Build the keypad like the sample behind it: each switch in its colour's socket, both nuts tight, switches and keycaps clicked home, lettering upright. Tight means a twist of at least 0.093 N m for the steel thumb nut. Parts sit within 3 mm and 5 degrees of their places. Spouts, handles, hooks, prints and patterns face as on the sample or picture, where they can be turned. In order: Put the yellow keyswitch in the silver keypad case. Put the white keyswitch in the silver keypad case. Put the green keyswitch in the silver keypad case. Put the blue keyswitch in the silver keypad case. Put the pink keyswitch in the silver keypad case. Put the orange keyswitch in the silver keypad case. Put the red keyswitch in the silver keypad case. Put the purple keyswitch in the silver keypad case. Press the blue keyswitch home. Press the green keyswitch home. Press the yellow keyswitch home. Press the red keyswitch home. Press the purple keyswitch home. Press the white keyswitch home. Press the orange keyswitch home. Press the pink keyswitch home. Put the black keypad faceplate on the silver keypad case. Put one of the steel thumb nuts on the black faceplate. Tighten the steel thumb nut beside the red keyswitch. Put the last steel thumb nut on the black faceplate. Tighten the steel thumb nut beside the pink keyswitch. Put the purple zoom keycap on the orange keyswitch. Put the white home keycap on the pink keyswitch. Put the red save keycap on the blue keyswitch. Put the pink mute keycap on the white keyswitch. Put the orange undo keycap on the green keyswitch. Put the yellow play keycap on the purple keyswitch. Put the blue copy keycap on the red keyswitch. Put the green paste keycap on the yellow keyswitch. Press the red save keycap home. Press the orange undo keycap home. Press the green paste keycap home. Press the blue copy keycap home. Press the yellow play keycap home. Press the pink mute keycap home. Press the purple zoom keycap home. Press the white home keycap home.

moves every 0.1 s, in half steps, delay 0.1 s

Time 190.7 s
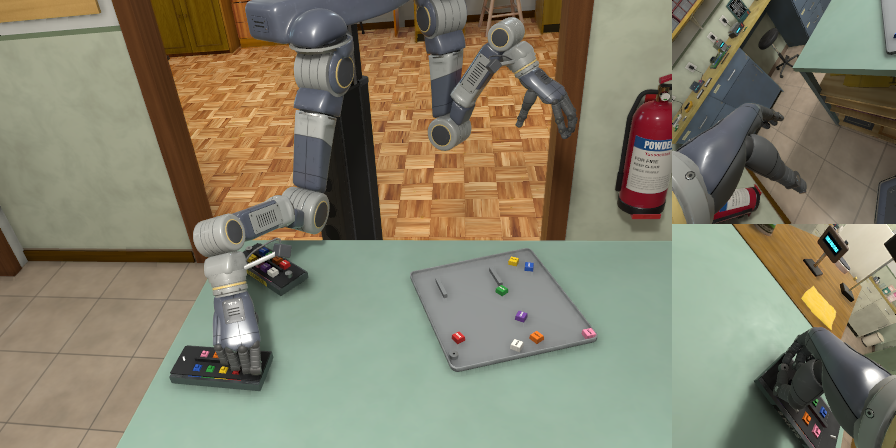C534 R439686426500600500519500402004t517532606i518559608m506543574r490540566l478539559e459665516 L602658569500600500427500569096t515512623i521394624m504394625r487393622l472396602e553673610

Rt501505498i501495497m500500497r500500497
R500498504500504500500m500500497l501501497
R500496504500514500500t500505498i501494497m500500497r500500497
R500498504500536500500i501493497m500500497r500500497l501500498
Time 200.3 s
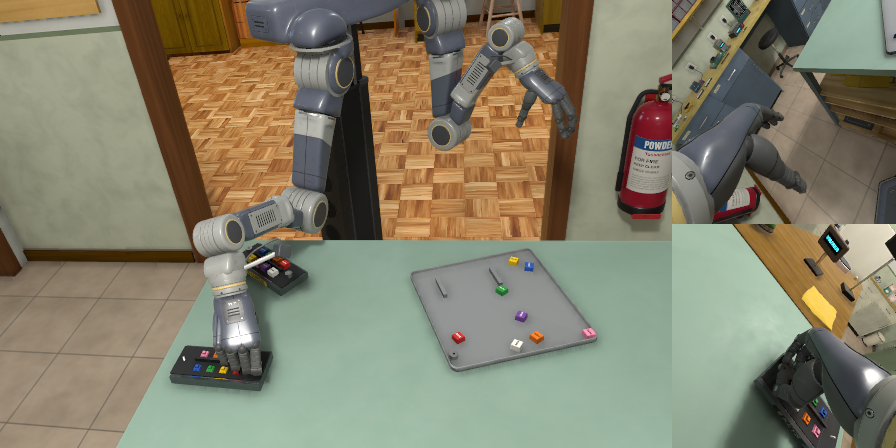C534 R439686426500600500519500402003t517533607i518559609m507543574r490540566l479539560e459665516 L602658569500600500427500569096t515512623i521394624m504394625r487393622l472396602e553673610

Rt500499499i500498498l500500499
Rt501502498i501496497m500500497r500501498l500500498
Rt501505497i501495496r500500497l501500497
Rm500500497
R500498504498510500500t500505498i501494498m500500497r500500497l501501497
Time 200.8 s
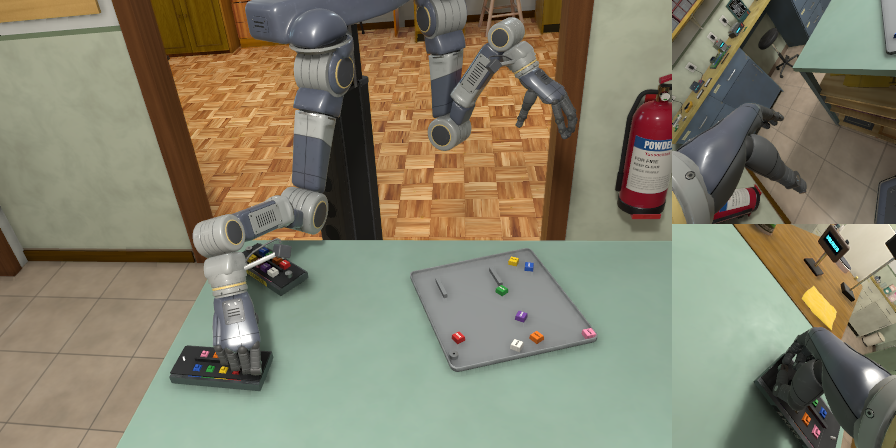C534 R439686426500600500519500402003t518533606i518559607m507543571r490540564l479539557e459665516 L602658569500600500427500569096t515512623i521394624m504394625r487393622l472396602e553673610

R500498504498524500500m500500497r500500497
R500498504500550500500m500500497l500500498
R498500504502578500500i501493497m500500497r500500497l500500498
R500500506500594500500
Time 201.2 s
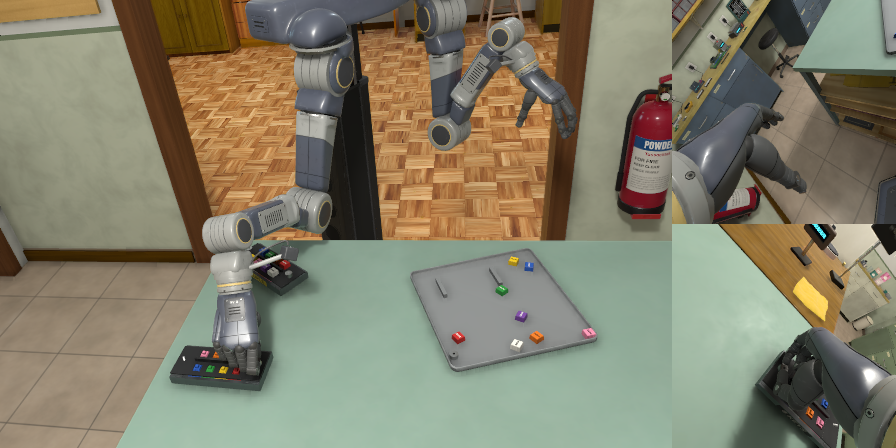C534 R439686426500600500490500400003t518533606i518559608m507543568r490540561l479539555e464667518 L602658569500600500427500568096t515512623i521394624m504394625r487393622l472396602e553673610

R500500506500598500500m500500497r500501497l500501498
R500500506500600500500
R500500506500602500500
R500500506500602500500m500501498r500501498l500501498e512476447
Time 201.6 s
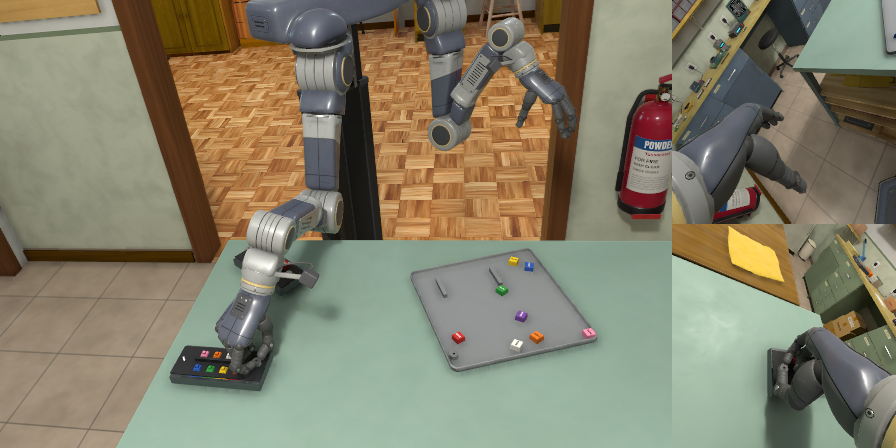C534 R439686426500600500425500434003t518534606i518559608m507543565r490541558l479540553e470666514 L602658569500600500427500569096t515512623i521394624m504394625r487393622l472396602e553673610

R500500504500602500500
R502500504500602500500
R502500504500600500500m500501499r499501499l500501500
R502500504500596500500
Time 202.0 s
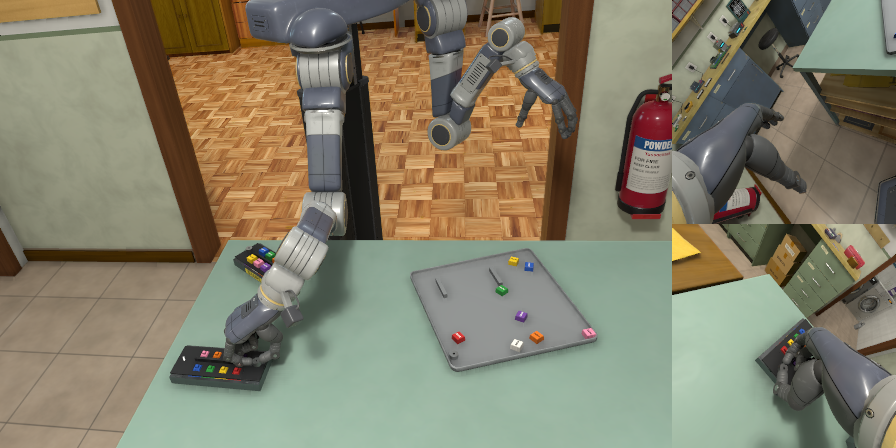C534 R440686427500600499400500506003t518533606i518558608m507544563r490541556l478541551e473657498 L602658569500600500427500569096t515512623i521394624m504394625r487393622l472396602e553673610

R502500504500588500500
R502498504500562500500
R500498504500534500500
R500498504500514500500
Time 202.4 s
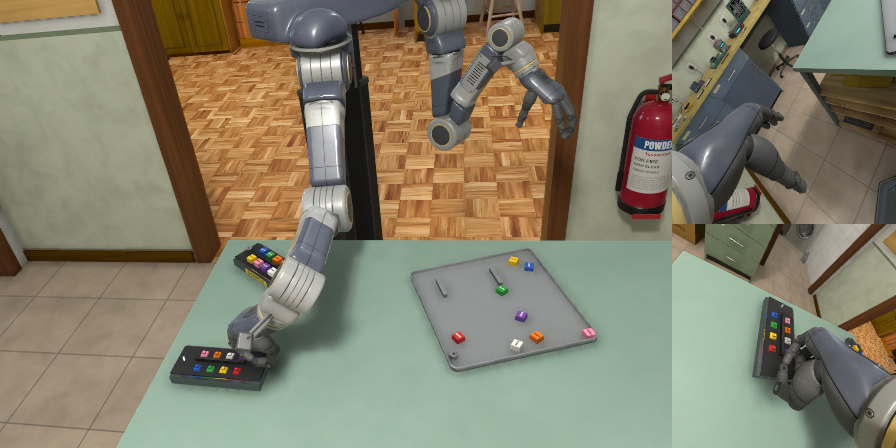C534 R440686427499600500419499558003t518533606i518558608m507545563r490542556l478542551e475647487 L602658569500600500427500569096t515512623i521394624m504394625r487393622l472396602e553673610

hold
hold
Rt500504498i501495497r500501500
R500496502500494498500t500501499i500498499
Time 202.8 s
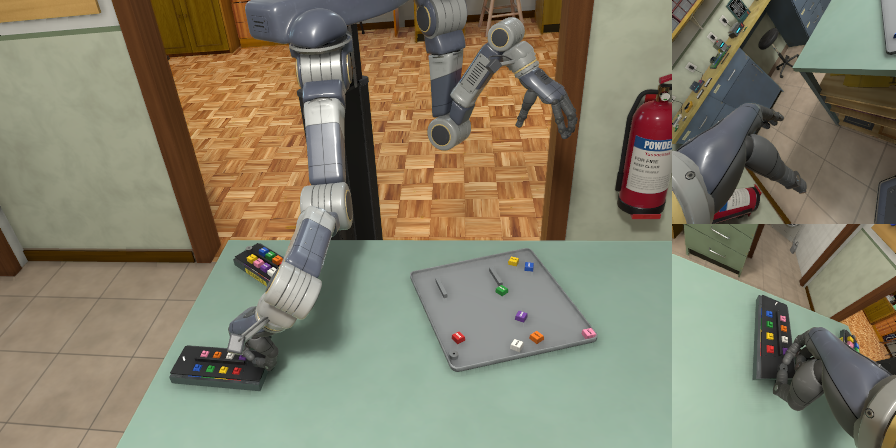C534 R440686427499600500421499562003t518533606i518558608m507545563r490542556l478542551e475646486 L602658569500600500427500568096t515512623i521394624m504394625r487393622l472396602e553673610

R500494502500474498500t500499500i500501500r500499500
R500492502498452500500t500497500i500502500r500499500
R498494502498428500500t500496501i500504500e488556557
R498498500500410500500t500496500i500504500
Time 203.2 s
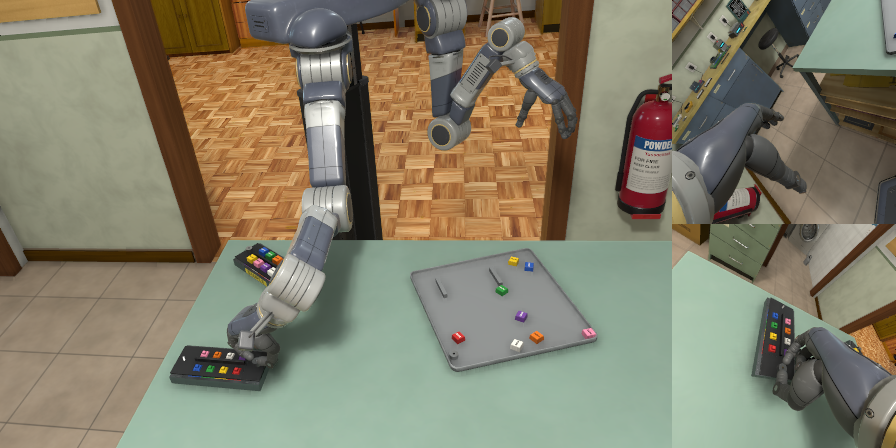C534 R440685427500600500408500539006t518532606i518560608m507545563r490542556l478542551e474654494 L602658569500600500427500568096t515512623i521394624m504394625r487393622l472396602e553673610

R498500500500402500500t499498500i499504500m500499504r500499502l500499501
R498498502500400500500m500499506r500499506l501498505
R500498502500398500500l500499503
R500498502498398500500m500500506l501498505
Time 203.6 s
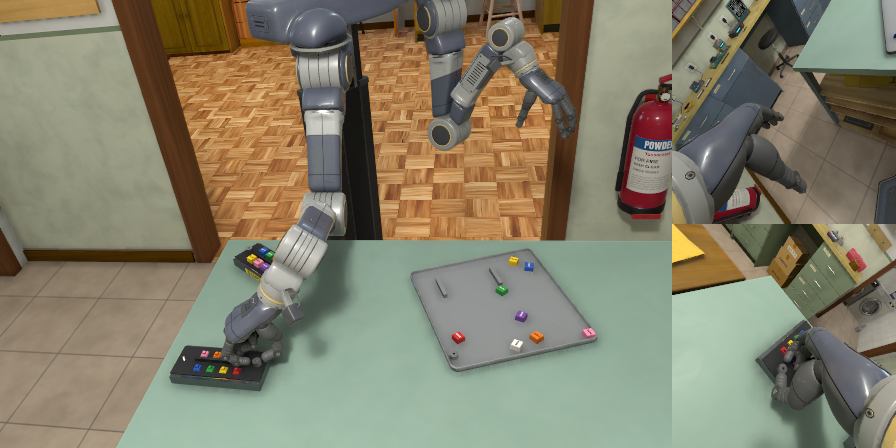C534 R440685426500600501410500456010t517529606i518564608m507544568r490541561l478540555e470665510 L602658569500600500427500569096t515512623i521394624m504394625r487393622l472396602e553673610

R498498502498400500500m500500505r500500502l500499504e479520552
R498498500500400500500m500499505r500500502
R498500500500400500500r500500502
R498500502500402498500r500500502l501500501
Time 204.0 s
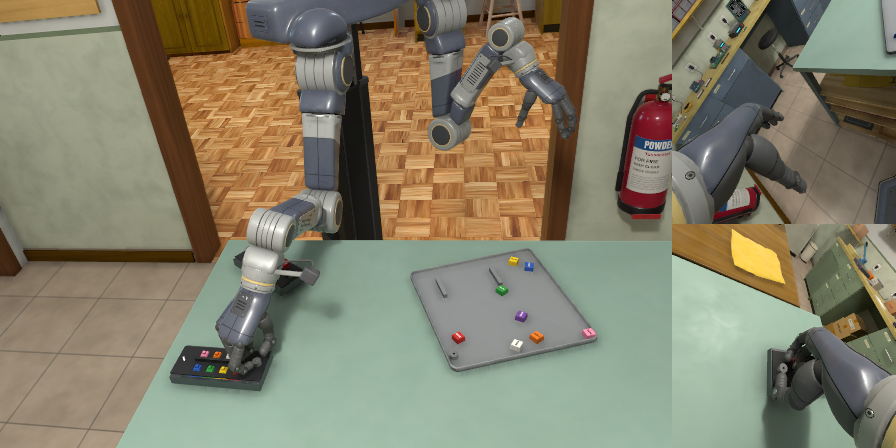C534 R440685426500600501457500410010t517529606i517564608m507543573r490541563l478539558e465667518 L602658569500600500427500569096t515512623i521394624m504394625r487393622l472396602e553673610

R498500502500414498500r500500502l501500501
R498502500498430500500
R498502502498456500500
R498502504500482500500
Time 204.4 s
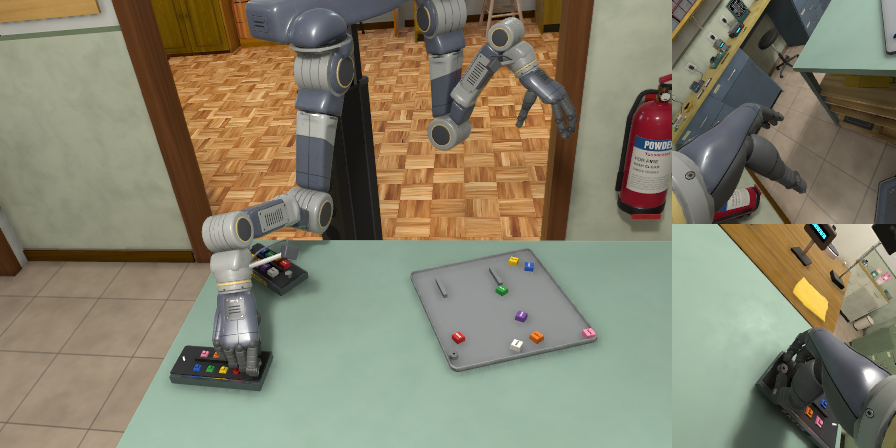C534 R439686426500600500515500401010t517529606i517564608m507543574r490541565l479539559e460665516 L602658569500600500427500569096t515512623i521394624m504394625r487393622l472396602e553673610

hold
R500500502
hold
hold
Rt500504500i501495500
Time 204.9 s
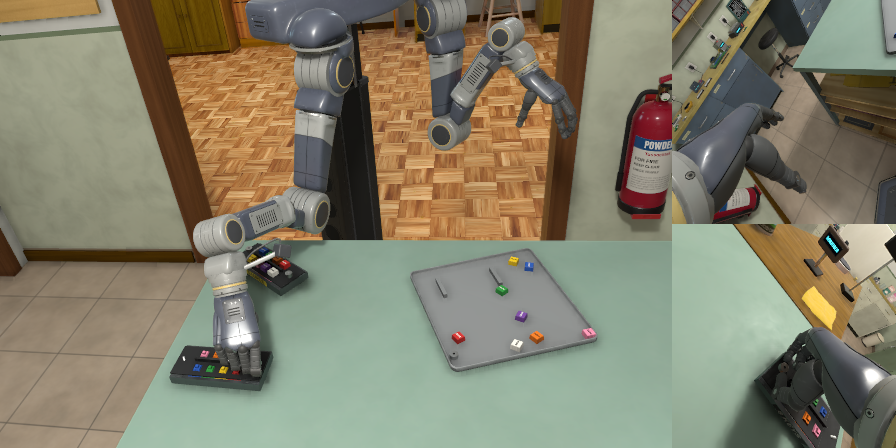C534 R439686426500600500519500402010t517529606i517564608m507543574r490541565l479539559e460665516 L602658569500600500427500569096t515512623i521394624m504394625r487393622l472396602e553673610

Rt500505500
Ri501494500
Rt500503500
Ri500500499
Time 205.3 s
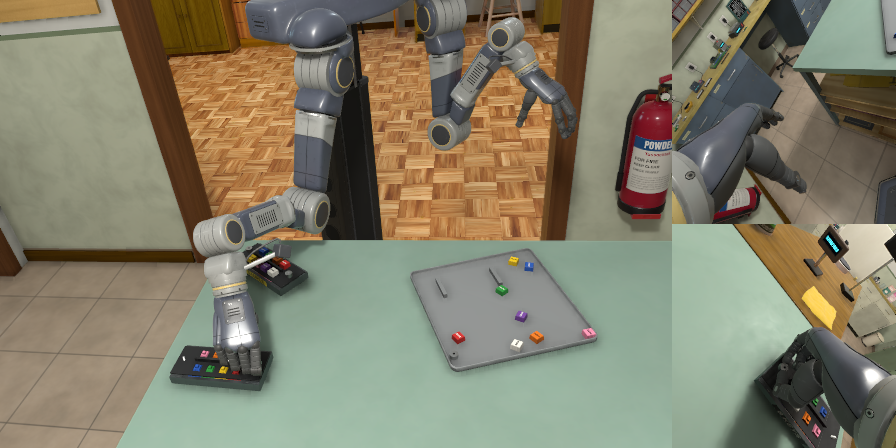C534 R439686426500600500519500402003t517533607i518560609m507543574r490541565l479539559e460665516 L602658569500600500427500569096t515512623i521394624m504394625r487393622l472396602e553673610

Rt500499499i500497498
Rt501501498i501495497m500501498r500500498l500500498
Rt501503497i501493496m500500497r500500497
Rm500500497l501500497
R500496504500510500500t500505498i501493497m500500497r500500497
R500496504500524500500m500500497r500500497l501501497
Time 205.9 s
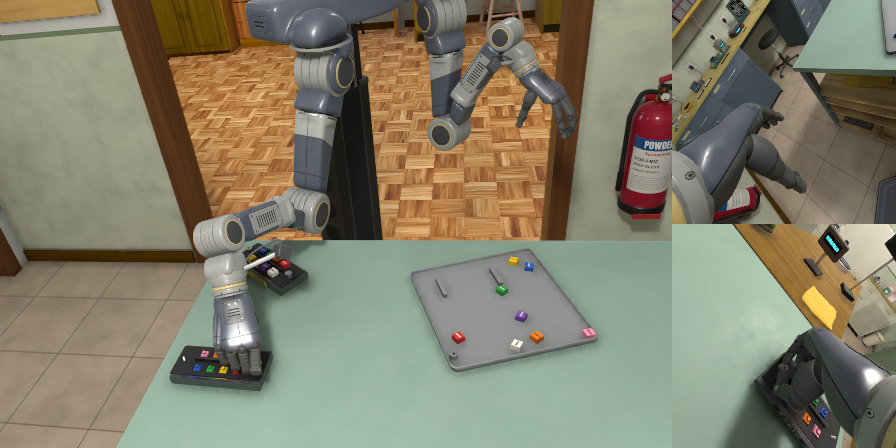C534 R439686426500600500518500402003t518534605i518559607m507543571r490540563l479539557e460665516 L602658569500600500427500569096t515512623i521394624m504394625r487393622l472396602e553673610

R500498504500550500500m500500497
R500498506500578500500m500500497r500500497l500500498
R500498506500594500500m500500497l500500498e529510512
R500500506500598500500
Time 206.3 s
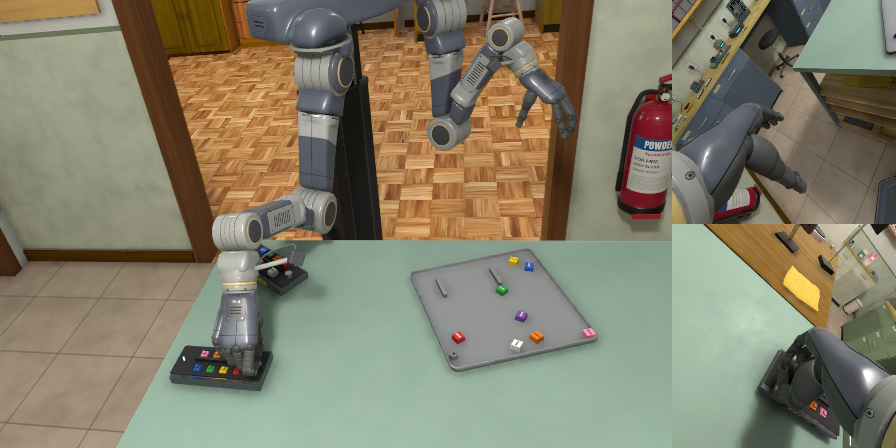C534 R439686426500600500472501404002t517534606i518559608m507543567r490540559l479540554e466668518 L602658569500600500427500568096t515512623i521394624m504394625r487393622l472396602e553673610

R500500506500600500500m500500497r500501498l500501498
R500500506500602500500
R502500504500602502500
R502498504500602502500m500501499r500501499l500501499
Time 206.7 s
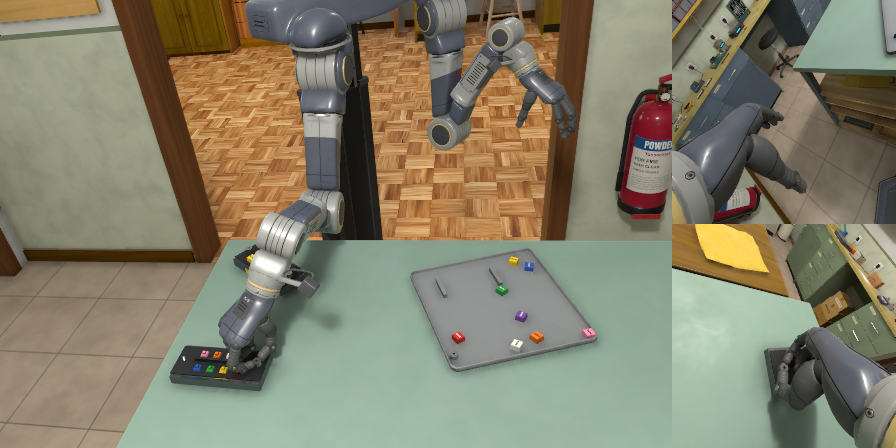C534 R439686426500600500413500450002t518534606i518559608m507544564r490541557l479541552e471665510 L602658569500600500427500569096t515512623i521394624m504394625r487393622l472396602e553672610

R502498504500602500500e511458425
R502498504500600500500
R502498504500596500500m500501499r499501499
R502498504500588500500
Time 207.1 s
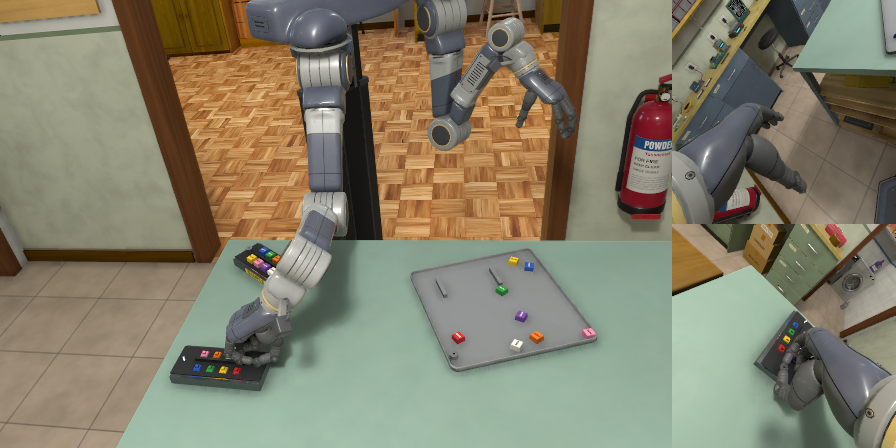C534 R440686427500600500403500525003t518534606i518559608m507544563r490542557l478542551e474654494 L602658569500600500427500569096t515512623i521394624m504394625r487393622l472396602e553673610

R502498504500562500500
R500498504500534500500
hold
R500498502498502500500
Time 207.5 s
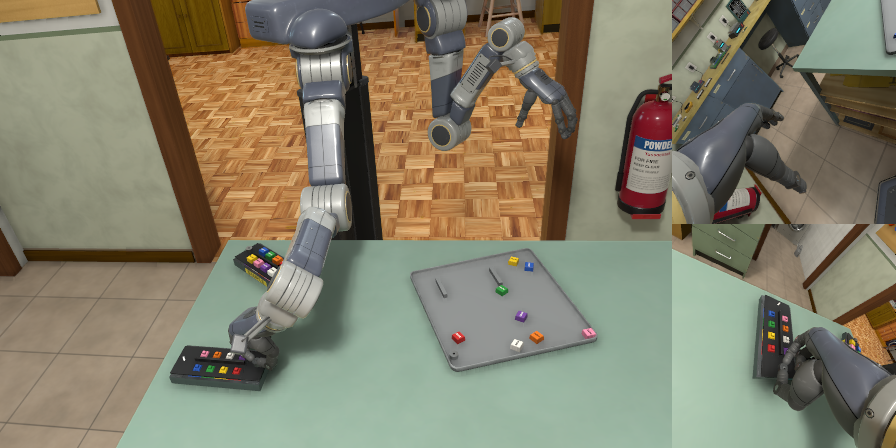C534 R440686427500600501421499561003t518534606i518559608m507545562r490542556l478542551e475646486 L602658569500600500427500569096t515512623i521394624m504394625r487393622l472396602e553673610

hold
hold
R500496502t500502499i501496498
R500494502500496500500t500500499i500499500
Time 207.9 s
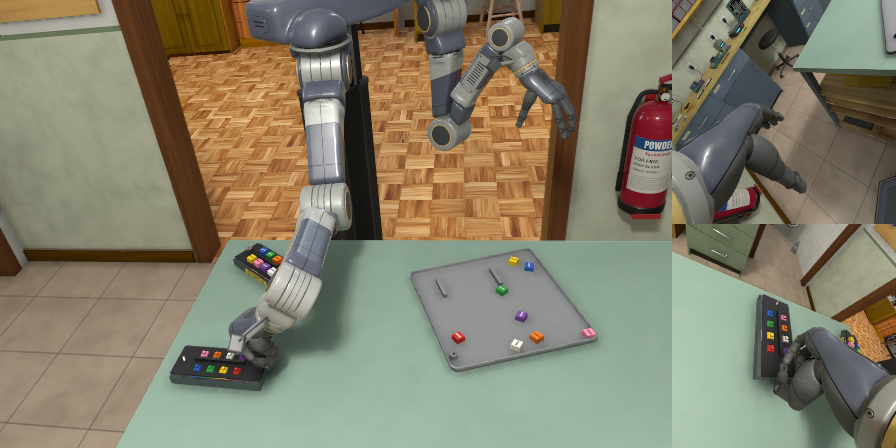C534 R440686427500600500421500561003t518534606i518559608m507545562r490542556l478542551e475646486 L602658569500600500427500568096t515512623i521394624m504394625r487393622l472396602e553673610

R500492502500476500500t500498500i500502500
R500492502500454500500t500496501i500503500
R498496502500430500500t500495501i500504500
R498498502500410500500t500498500i499505500m500499502r500499502l500499501
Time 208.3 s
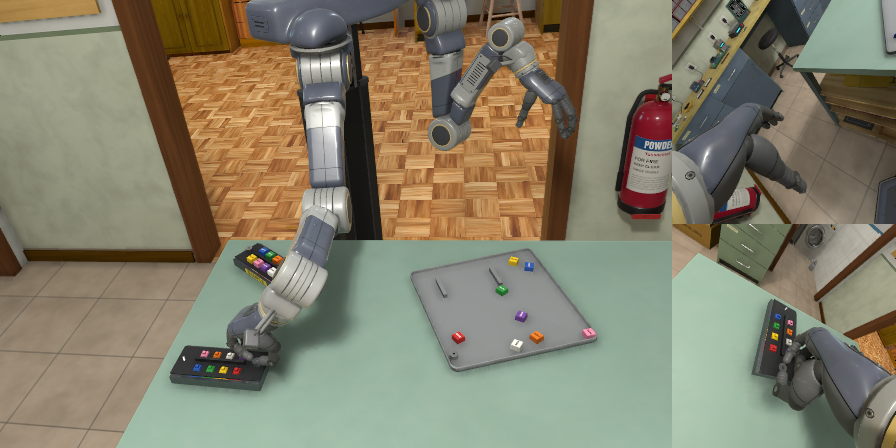C534 R440685426500600500405500531008t518530606i518561608m507545562r490542556l478542551e474654494 L602658569500600500427500569096t515512623i521394624m504394625r487393622l472396602e553673610

R498500502500400500500m500499507r500499504
R498498502500400500500m500498507l501498505
R500498500500400500500i500500499m500499507r500499506l501499504e479538572
R500498500500400500500m499500505
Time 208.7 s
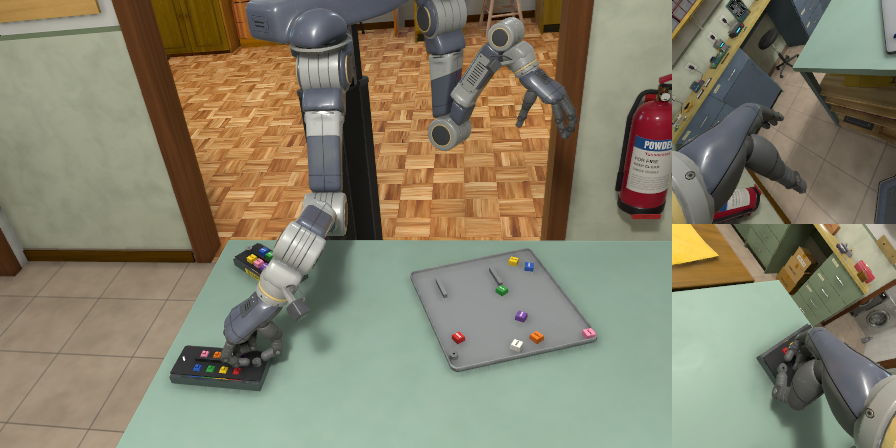C534 R440685426500600500410500457009t518530606i517565608m507543570r490541561l478540555e470665510 L602658569500600500427500569096t515512623i521394624m504394625r487393622l472396602e553673610

R498498502500400500500m499500504r500499505l500500502
R498498502498398498500r500500502l500500502
R498498502498398498500r500500502
R498498502500402500500l500500502
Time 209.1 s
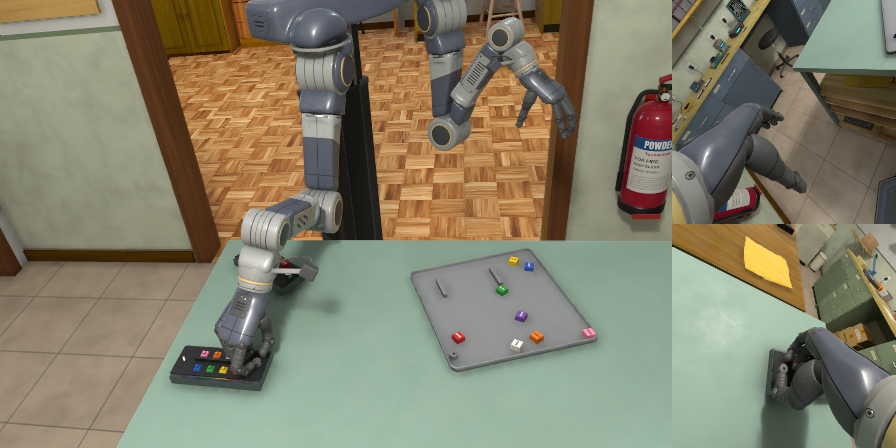C534 R440685426500600500466500406009t518530606i518565607m506543573r490540565l478540558e466668518 L602658569500600500427500569096t515512623i521394624m504394625r487393622l472396602e553673610

R496500500500414500500
R496502500500430498500e463484486
R498502502498458498500l501500501
R500502504500482500500
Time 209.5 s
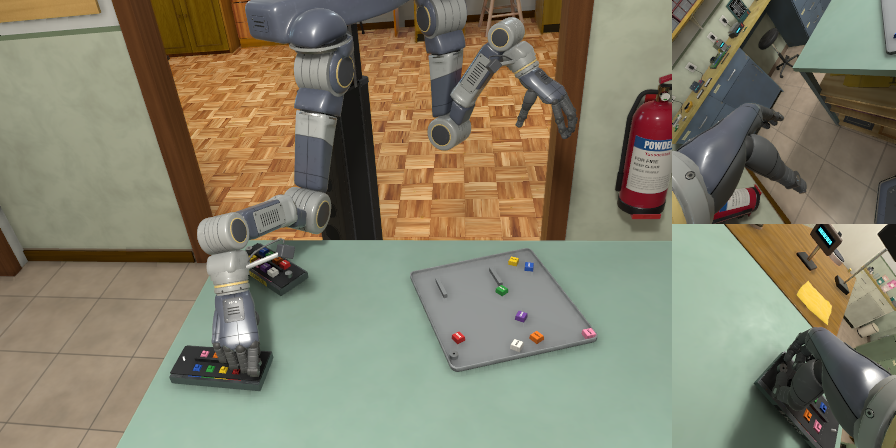C534 R439686426500600500517500401009t518530606i518565607m506543573r490540566l478540559e459665516 L602658569500600500427500569096t515512623i521394624m504394625r487393622l472396602e553672610

hold
hold
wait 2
Rt500505500i501495500
hold
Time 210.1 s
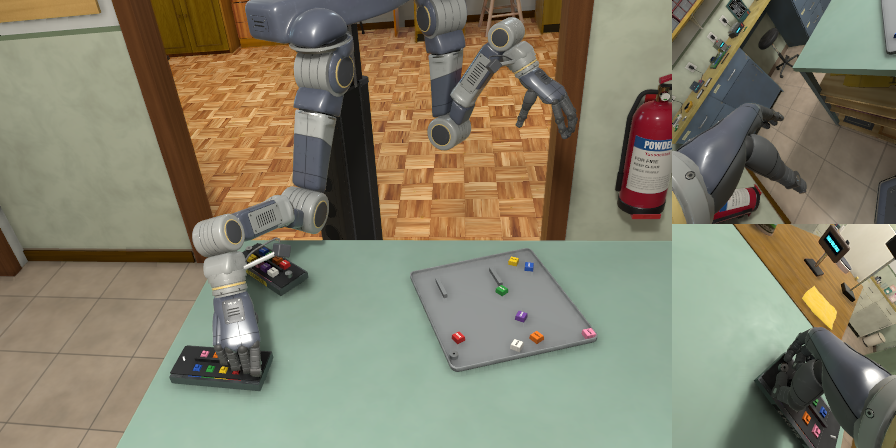C534 R439686426500600500519500402009t518530606i518565607m506543573r490540566l479540559e459665516 L602658569500600500427500569096t515512623i521394624m504394625r487393622l472396602e553673610

R500498502
Ri500495500
Rt500497500i500499500
Rt500500499i500498499r500500499l500500499
Rt500503498i501496497m500500497r500500497l500500497
